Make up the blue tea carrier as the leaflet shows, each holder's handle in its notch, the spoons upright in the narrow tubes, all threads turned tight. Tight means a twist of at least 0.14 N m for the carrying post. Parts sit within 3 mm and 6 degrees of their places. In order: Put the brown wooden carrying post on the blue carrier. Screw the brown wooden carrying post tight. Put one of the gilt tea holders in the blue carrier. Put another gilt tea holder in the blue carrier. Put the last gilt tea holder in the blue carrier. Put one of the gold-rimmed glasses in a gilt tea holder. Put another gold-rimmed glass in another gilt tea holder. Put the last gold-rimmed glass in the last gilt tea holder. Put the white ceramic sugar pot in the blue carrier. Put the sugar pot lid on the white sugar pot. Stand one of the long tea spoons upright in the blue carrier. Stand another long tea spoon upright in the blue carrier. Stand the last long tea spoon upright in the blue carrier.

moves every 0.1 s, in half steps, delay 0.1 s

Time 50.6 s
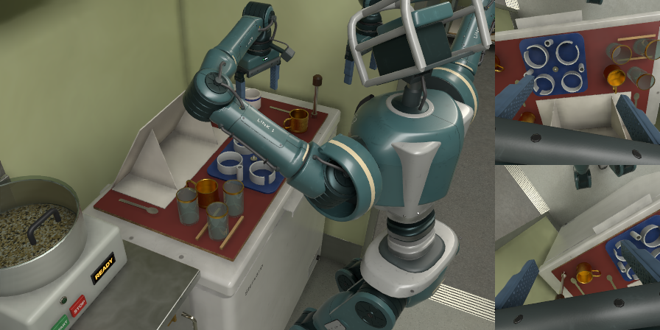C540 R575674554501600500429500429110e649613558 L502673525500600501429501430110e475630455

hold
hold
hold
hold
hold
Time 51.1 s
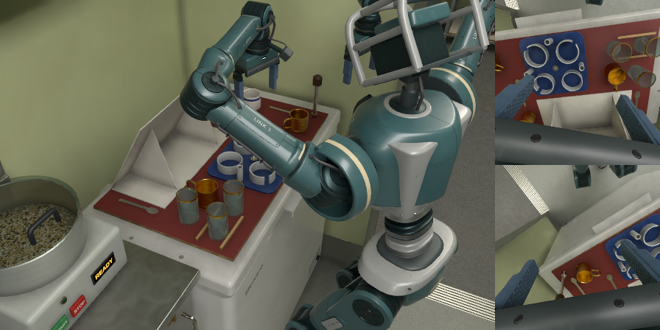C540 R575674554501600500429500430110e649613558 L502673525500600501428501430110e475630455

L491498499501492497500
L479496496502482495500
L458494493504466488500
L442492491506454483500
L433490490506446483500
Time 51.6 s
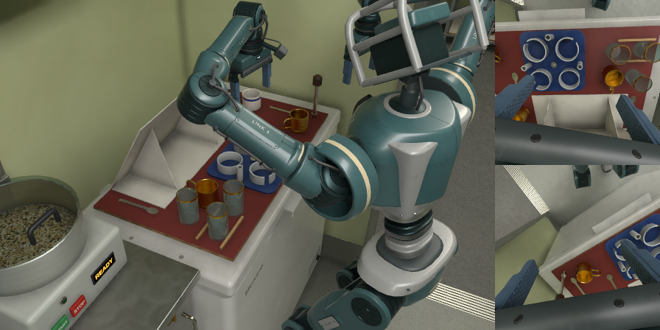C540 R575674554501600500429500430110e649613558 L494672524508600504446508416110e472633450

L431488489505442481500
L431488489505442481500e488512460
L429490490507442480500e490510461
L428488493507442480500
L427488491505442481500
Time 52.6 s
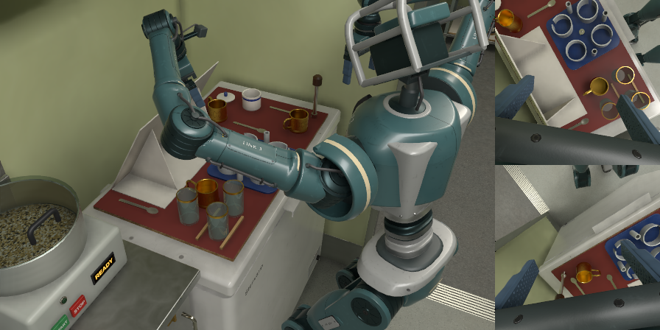C540 R575674554501600500429500430110e649613558 L457665519526591533549517414110e467640434

L425486491506444478500e500500489
L425486491506444478500
L423488492506444478500
L423488492506444478500
L423486492508444477500
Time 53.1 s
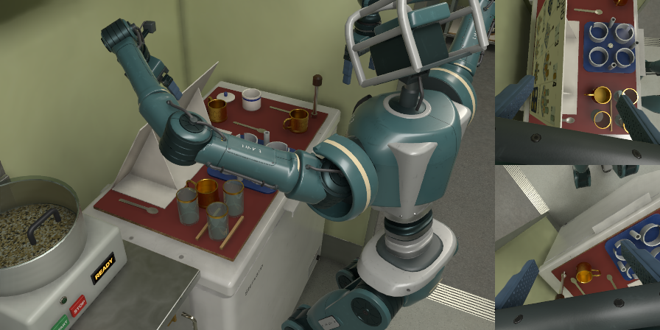C540 R575674554501600500429500430110e649613558 L437662517523583551587505451110e466642433

L423486492508444477500
L421486491507444475500
L423488490508446477500
L428488493509450479500
L446490494507462484500
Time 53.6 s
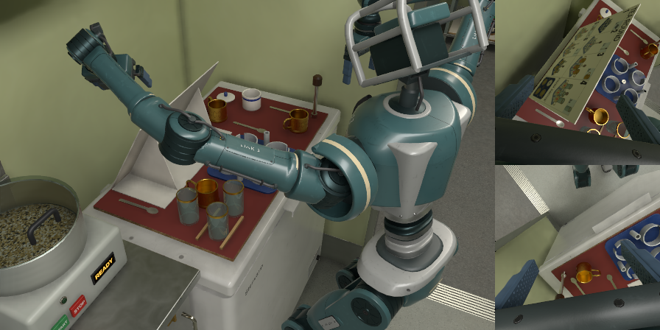C540 R575674554501600500429500430110e649613558 L416658515511575566599485500110e466643437

L464494497504476490500
L482498499503488497500
hold
hold
hold
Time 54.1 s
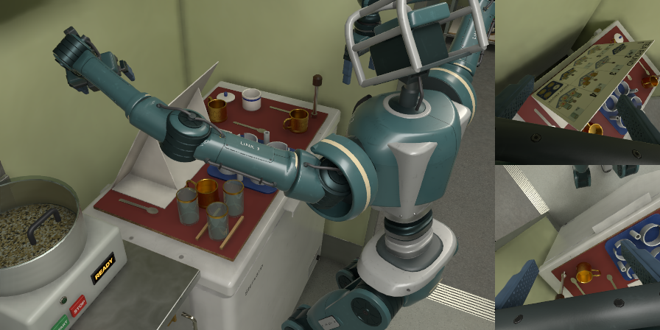C540 R575674554501600500429500430110e649613558 L409657514506572569596478515110e466643438

R501500502
R503498507501502502500
R508496514502506504500
R513494521502508504500e523506493
R518494527502510506500e529508491
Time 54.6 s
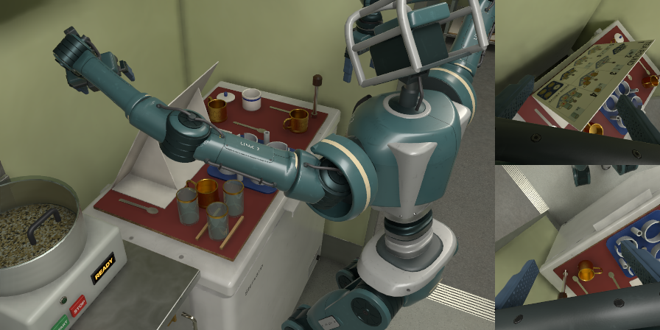C540 R577673557499600500426499432110e652614558 L409657514506572569597478515110e466643438

R522492534502512506500e536514492
R528492538501514508500e540520492
R532494541500516511500e546526492
R537496543500518511500e548532491
R540500544500518511500e549538493
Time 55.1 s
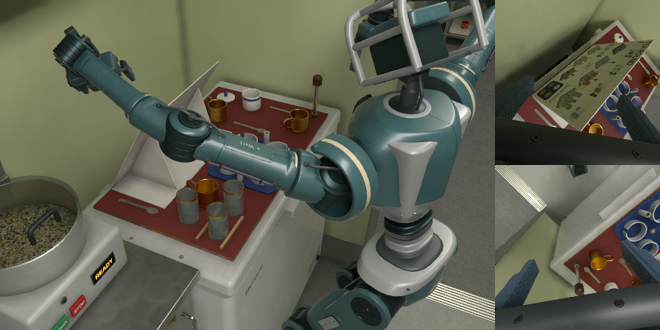C540 R585672568489599502417492444110e663620555 L409657514506572569597478515110e466643438

R542504545498518512500e550546495
R544510545496516512500e550550495
R543516541495516513500e547558498
R538522536494514511500e542562502
R533528534491512510500e536566509
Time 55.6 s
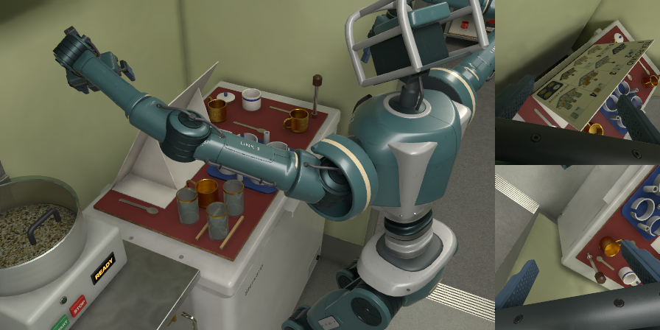C540 R595675578479598499412481456110e676635555 L409657514506572569597478515110e466643438

R528536532491508510500e529570514
R518542527491504510500e522572517
R508546520490500508500e512572523
R500548515490498506500e502568527
R489548511491494504500e496566532
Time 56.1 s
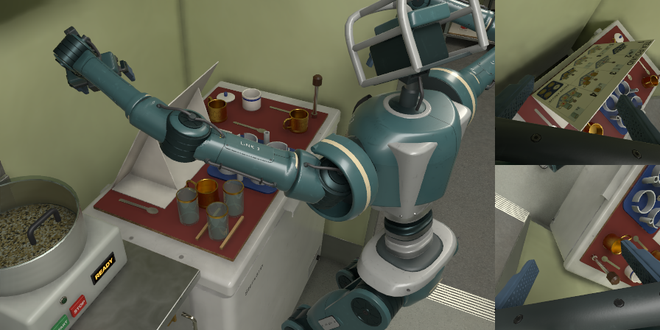C540 R599686584470595491414469461110e681654560 L409657514506572569597478515110e466643438

R481548508493490503500e482566540
R472548505496486500500e476556542
R466544501497484497500e468544543
R464540497498484496500e463534543
R462534496502482495500e460530540
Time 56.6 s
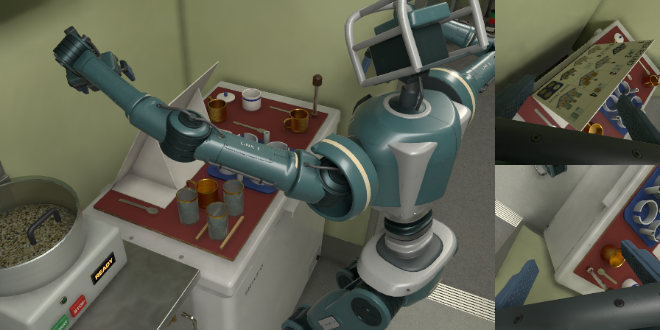C540 R591698585472594483419467451110e675668571 L409657514506572569597478515110e466643438

R462530496503482492500e456520540 Le500498500
R464526495504482490500e455512538
R464522497510480487500e450500537 Le500500500
R467518498512480487500e452494530
R475514502511484489500e460490525 Le502500499
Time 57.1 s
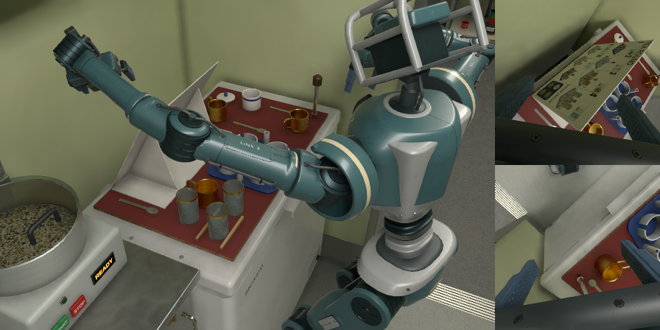C540 R582705584484598485426479436110e662670581 L409657514506572569597478515110e466643438

R477512503511486489500e465488521
R482508503513488488500e466484518
R484504504513488488500e467478515 L500498500
R489502505511490491500e472480511
R491502506510492492500e478484509
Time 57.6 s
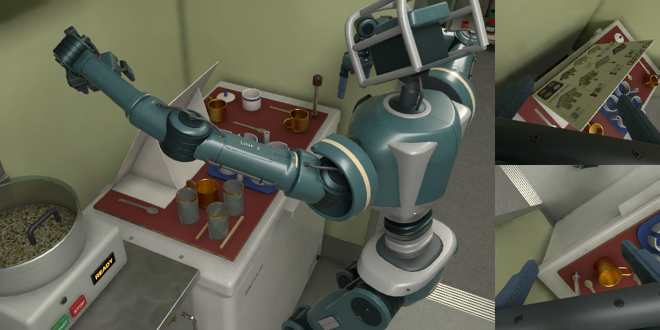C540 R577707586497600496433495426110e654666586 L409657514506572569597478515110e466643438

R493502505508494493500e481488508
R496500506507496495500e491490504
R497500503
R498500501502500499500
R500500500
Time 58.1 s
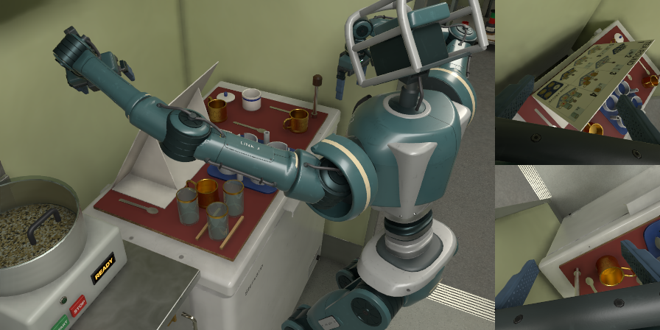C540 R576707587500600500435500424110e651664587 L409657514506572569597478515110e466643438

hold
hold
R492498512500498500460 L510498498498502501470
R483498526500498500460 L520496492496504502500
R468496548500500500460 L536504477490514506500
R454494568500500500460 L551518462480526510500
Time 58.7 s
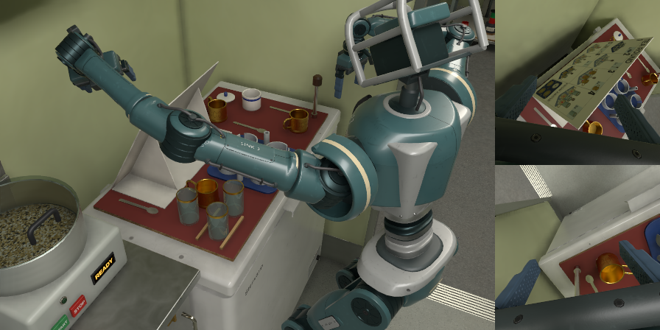C540 R572706592500600500435500424092e647663588 L414657512507575566598481511090e466642433

R446492580502500499462e442486517 L560536452473538513500
R445492583e437486515 L561550447470546517500
R444492581e432486513 L561560449471552518500
R448494575500498500500 L562564455473552518500
R461494559 L562570466474552517500
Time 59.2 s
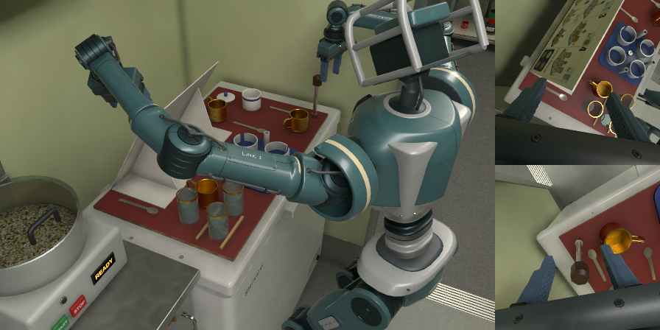C540 R560704611501600500435500424054e629660592 L428668500515589543597495477080e467644422

R475496538 L560574473476554516500e502510478
R488498518 L560578482481556516500e500510485
L559580491483556516500
L558586500484556515500
L557588507486554514500
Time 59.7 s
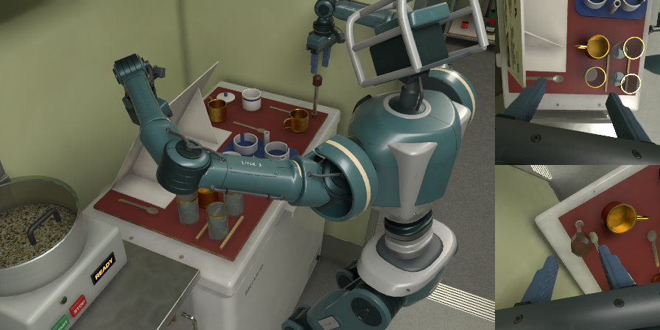C540 R555703618501600500436500423054e625660593 L444689495514598517574501433080e466647418

L554590515488552513500
L552590522490550513500e492508527
L548590528494548511500e490508539
L547590531496546510500e489512543
L543586532496544510500
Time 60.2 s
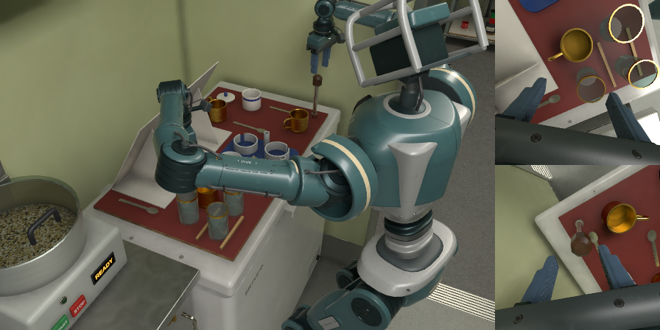C540 R555703618500600500436500423054e625660593 L458714500506600503536500407080e464651426

L540578534497540510500
L528558527499530507500
L518536517500518504500
L507518508501508502500
L503506503
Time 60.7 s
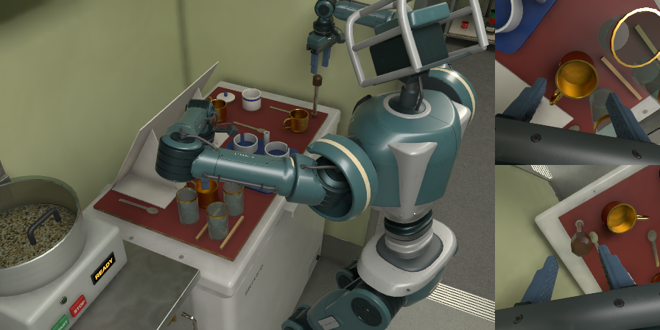C540 R555703618501600500436500423054e625660592 L466729507500600500508500400080e462654435

hold
hold
R499504498
R498512494
R497526493
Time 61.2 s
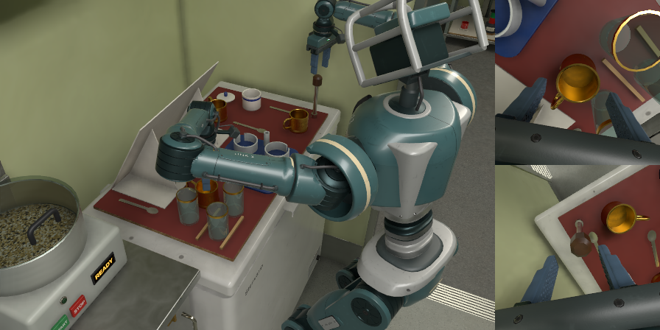C540 R554705617500600500436500423054e625661593 L467730507500600500508500400080e462654435

R498538494501500497500
R499544498
R499544498500500500500
R500534500
R500522500
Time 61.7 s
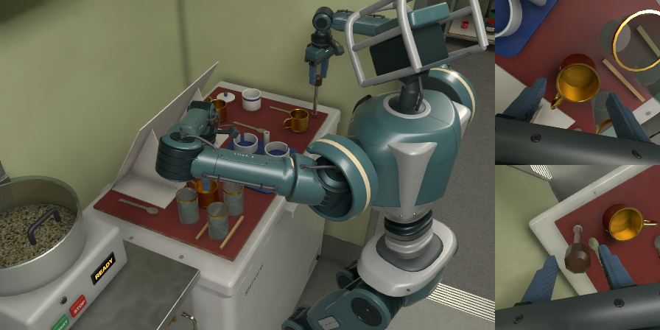C540 R554715617501600500436501423054e625665593 L466730507500600500508500400080e462654435

R500510500
hold
hold
R500500500500500500471
hold
hold
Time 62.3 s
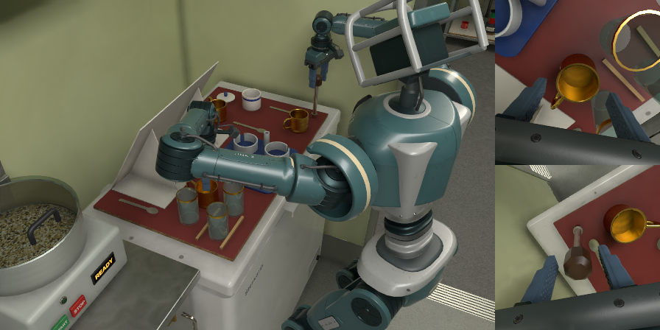C540 R554716617501600500436501423048e625665593 L466730507500600500508500400080e462654435

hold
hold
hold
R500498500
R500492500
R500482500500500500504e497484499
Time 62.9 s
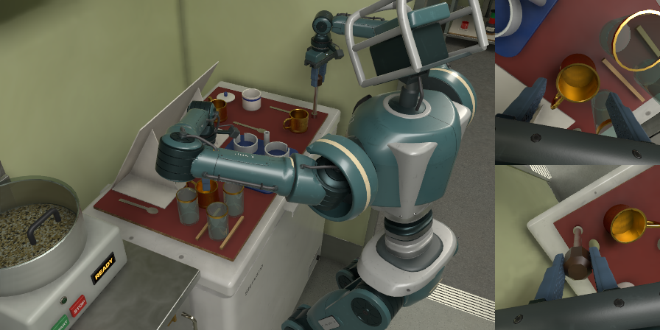C540 R554716617501600500436501423032e625665593 L466730507500600500508500400080e462654435

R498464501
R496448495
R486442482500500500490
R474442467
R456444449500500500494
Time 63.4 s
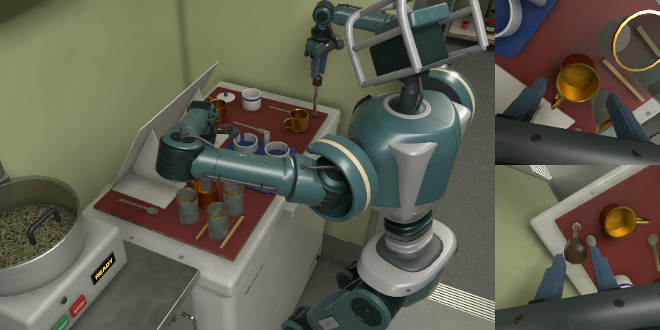C540 R551703613501600500436501423023e622659592 L467730507500600500508500400080e462654435

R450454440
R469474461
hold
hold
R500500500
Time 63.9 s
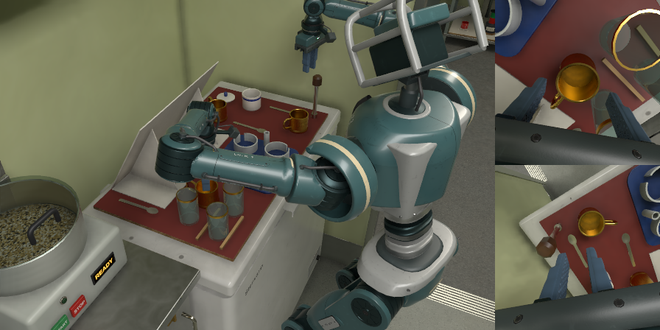C540 R545697605501600501436501423025e617657592 L467730507500600500508500400080e462654435

hold
R500500500500500500529
R508504510
R516510519
R530518535
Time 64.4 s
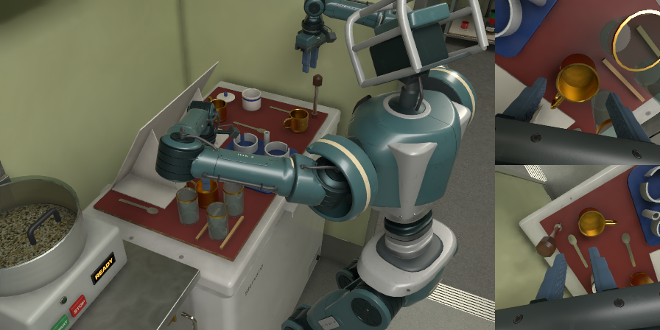C540 R546697606501600500436501423040e618657592 L466730507500600500508500400080e462654435

R540526551
R539524547500498500500
R529516534
R513508516
hold
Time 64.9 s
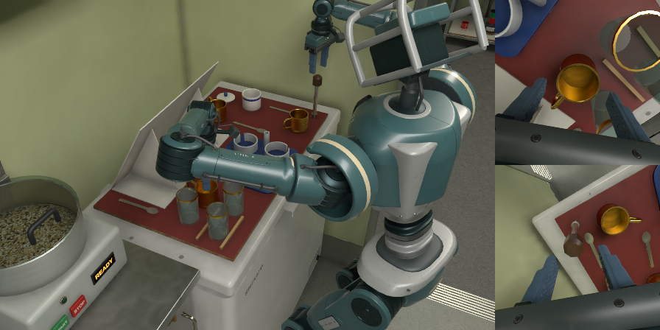C540 R554702616501600500437501423054e624660593 L466730507500600500508500400080e462654435

hold
R500500500
hold
hold
R500504500
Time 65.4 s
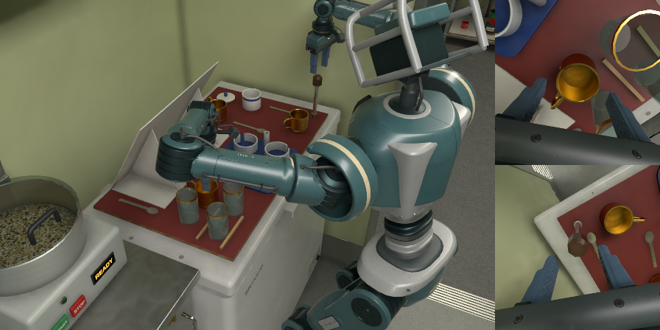C540 R554702617501600500437501423054e624660593 L466730507500600500508500400080e462654435

R500512500
R500526500
R500538500499502498500
R500546500
R499546498e503512501
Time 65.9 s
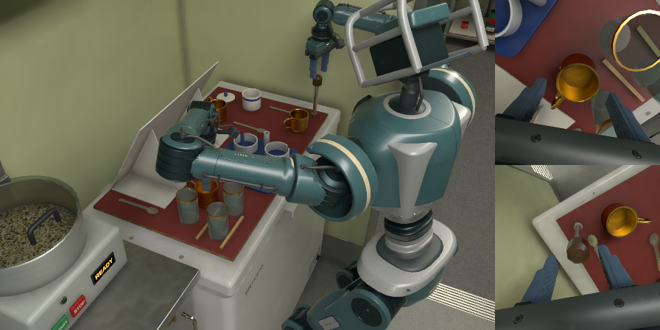C540 R554710617502600500436501423054e624664593 L466730507500600500508500400080e462654435

R500538500e504508500
R500524500
R500514500
hold
hold
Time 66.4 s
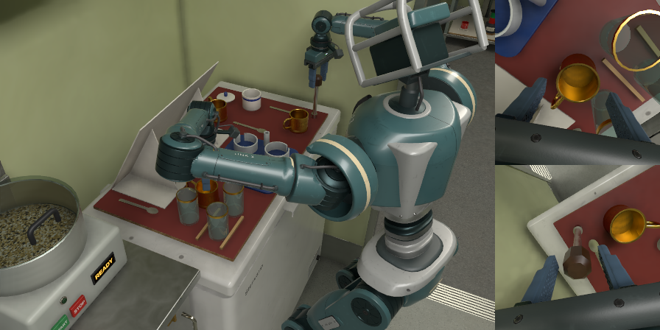C540 R554716617502600500436501423054e625665593 L466730507500600500508500400080e462654435

R500498500500500500471
hold
hold
hold
hold
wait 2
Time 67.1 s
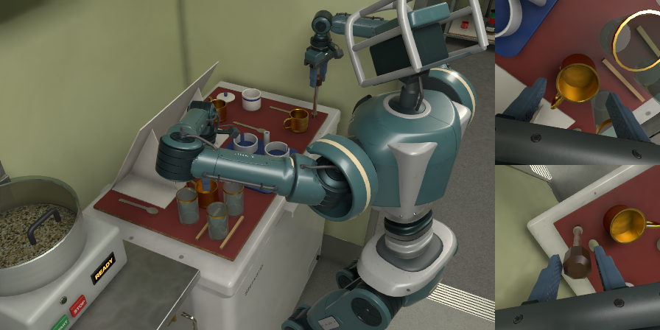C540 R554716617502600500436501423032e625665593 L466730507500600500508500400080e462654435

hold
hold
R500496500
R500488500500500500504
R500470500
R497454499
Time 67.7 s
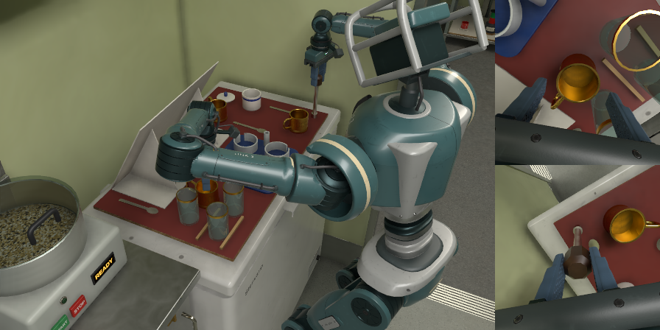C540 R554714617502600500436501423032e625664593 L466730507500600500508500400080e462654435

R488442487
R477438470
R461440451
R448448437e461472494
R441454429e451468492
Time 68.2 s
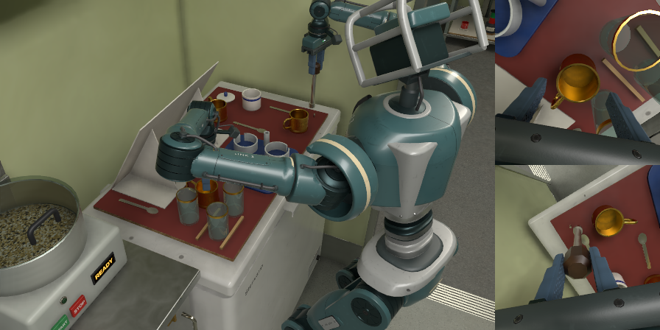C540 R548699609502600500436501423032e618658592 L467730507500600500508500400080e462654435

R439460425e451472490
R436468422498500501500e443478488
R435474421e440480485
R435482421
R435490419
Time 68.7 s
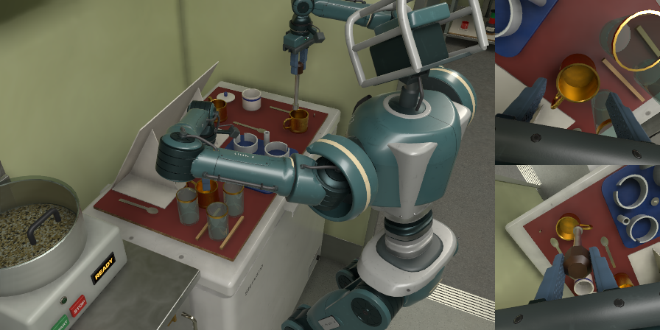C540 R531690589502600500436501423032e602652589 L466730507500600500508500400080e462654435

R435498419
R435506419
R435516421e434498471
R438524422498500501500e437496467
R438532422
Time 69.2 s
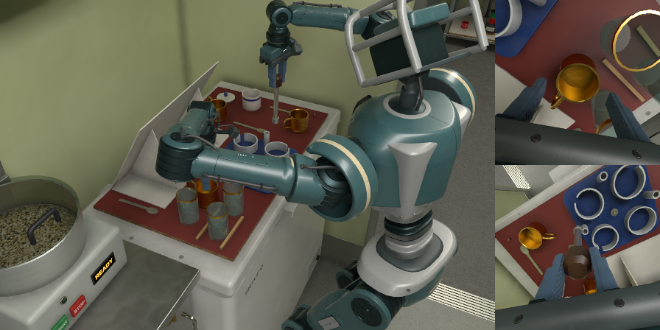C540 R512693565502600500436502423032e584650581 L466730507500600500508500400080e462654435

R439536425
R448544437
R460546449
R476540469
R490528485
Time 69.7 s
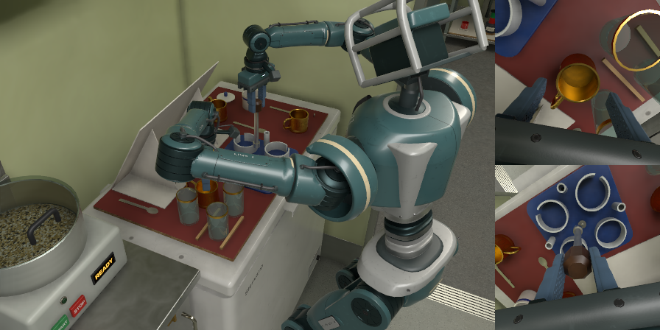C540 R501703551502600500436501423032e571655574 L466730507500600500508500400080e462654435

R496514495
R500504500
hold
hold
R501504502
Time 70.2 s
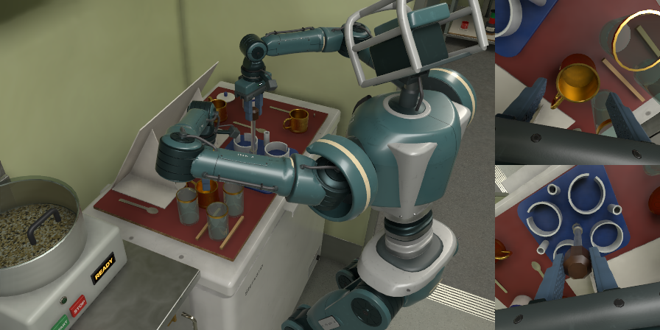C540 R500706550502600500436501423032e570657574 L466730507500600500508500400080e462654435

R502510504502500499500
R503512503
R503512501
R500512500
R500512500
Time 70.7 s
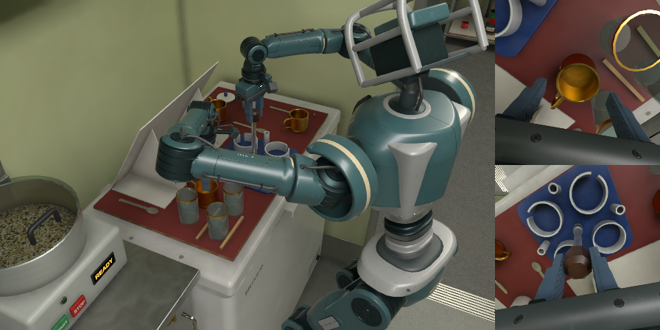C540 R500708550502600501436502423032e570658574 L466730507500600500508500400080e462654435

R500508500
R500504500
hold
hold
R500500500500524500500
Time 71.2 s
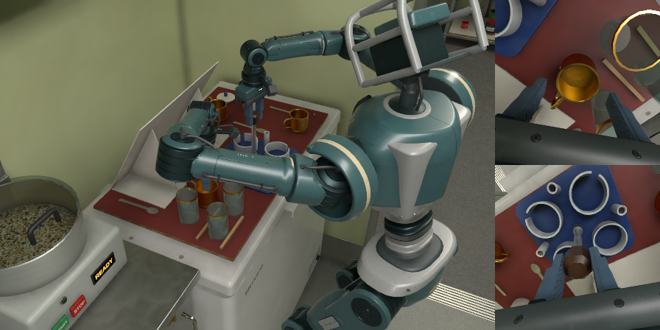C540 R500710550502600501436502423032e570659574 L466730507500600500508500400080e462654435

R500500500500548500500e502490499
R500500500500570500500
R500500500502584499500
R500500500502592499500
R500500500502594499500e498490496
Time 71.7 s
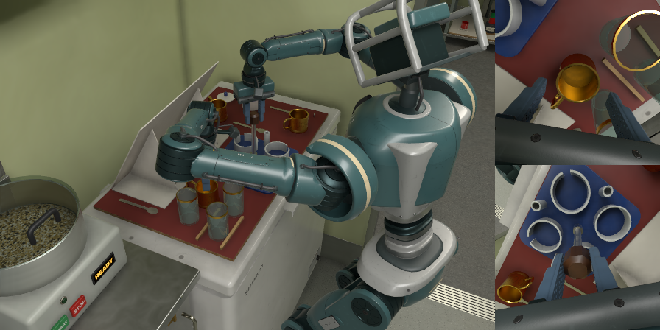C540 R500710550502600500402502478032e571657574 L466730507500600500508500400080e462654435

R501500502502594499500
R503500501503592497500e500486496
R503500501503592497500
R503500501503592497500
R502500499501580497500e498490494
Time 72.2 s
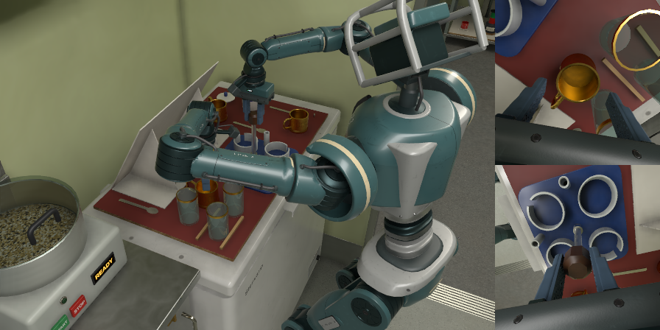C540 R500710550501600501419501559032e571654573 L466730507500600500508500400080e462654435

R502500499501562497500
R502500499501534497500
hold
hold
R504500498499474498512
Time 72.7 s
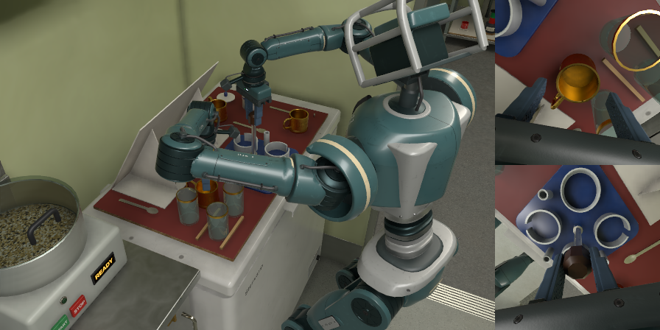C540 R500710550502600501439500580032e571653573 L466730507500600500508500400080e462654435

R504500500499444498500
R503500501500416500500e498504501
R498500501500400500500
R498500501500392500500
R500500500500390500500
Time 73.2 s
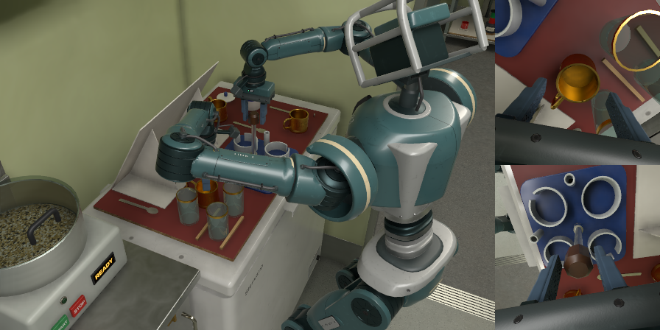C540 R500710550502600501401502516044e571656574 L466730507500600500508500400080e462654435

R500500500500390500500e501506502
R500500500500390500500
R500500500500390500500
R500502500500390500500
R500502500500390500500e501506502
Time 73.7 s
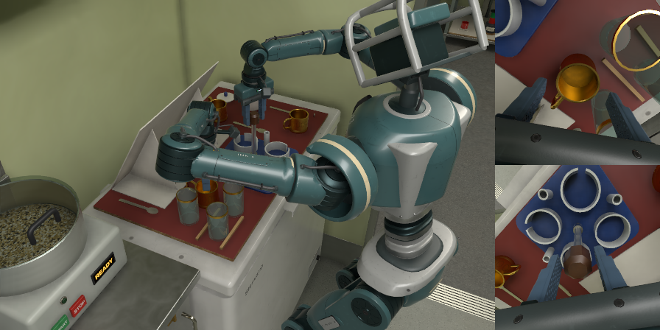C540 R500710550502600502434502425044e570659574 L466730507500600500508500400080e462654435

R500500500500390500500
R500498500500390500500
R500500500498390501500e501504502
R500500500498390501500
R500500500500390500500
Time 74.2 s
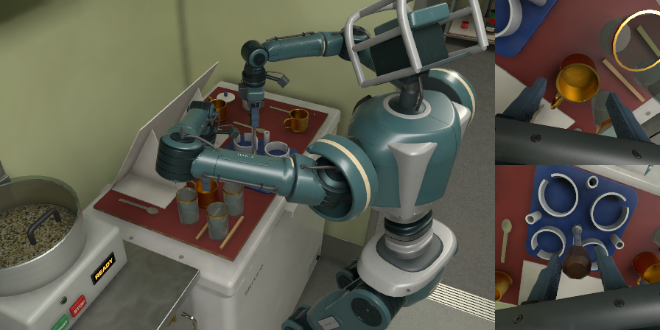C540 R500710550501600501529501404044e571660575 L466730507500600500508500400080e462654435

R500500500500390500500
R500500500501392502500e501504502
R500500500501392502500
R500500500500390500500
R500500500500390500500
